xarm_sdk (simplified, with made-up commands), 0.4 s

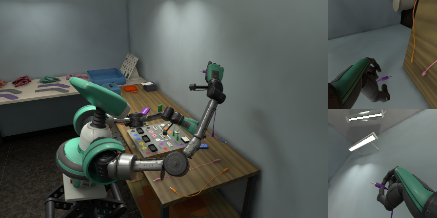R 634 -101 1360, 37 88 -30, 27 21 94, 1, tips 18 35 106, 19 56 108, 6 45 62, -10 43 56, -22 42 50. L 622 -121 1021, 88 1 -48, -1 100 0, 25, tips 17 -19 107, 17 -75 108, 6 -43 74, -10 -40 66, -21 -39 60. Base. Camera -35 -1048 1667, 38 83 -41, 91 -41 0
right.set_servo_cartesian([634.4, -100.8, 1359.9, 107.5, -9.1, 154.1])
right.set_gripper_position(5)
right.move_thumb(18.2, 35.2, 106.1)
right.move_index(18.5, 56.3, 107.6)
right.move_middle(6.4, 45.2, 62.2)
right.move_ring(-10.2, 43.0, 56.1)
right.move_little(-21.8, 41.8, 50.3)
left.set_servo_cartesian([622.0, -121.0, 1020.8, -179.8, 61.2, -179.2])
left.set_gripper_position(219)
left.move_thumb(16.5, -19.2, 106.7)
left.move_index(16.6, -74.6, 107.7)
left.move_middle(6.4, -43.2, 74.2)
left.move_ring(-9.8, -39.9, 65.7)
left.move_little(-21.4, -38.7, 59.9)
base.move(0.0, 0.0, 0.0)

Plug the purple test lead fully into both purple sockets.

right.set_servo_cartesian([634.3, -100.8, 1359.9, 107.5, -9.1, 154.1])
right.set_gripper_position(0)
right.move_thumb(19.3, 42.7, 102.6)
right.move_index(19.5, 49.2, 103.6)
right.move_middle(6.4, 44.5, 62.6)
right.move_ring(-9.8, 43.0, 55.4)
right.move_little(-21.0, 41.0, 51.0)
left.set_servo_cartesian([638.7, -129.6, 1020.4, -180.0, 61.7, -179.4])
left.set_gripper_position(154)
left.move_thumb(16.6, -24.2, 106.7)
left.move_index(16.6, -69.6, 107.7)
left.move_middle(6.3, -43.2, 73.6)
left.move_ring(-9.8, -39.9, 65.6)
left.move_little(-21.2, -38.6, 59.9)
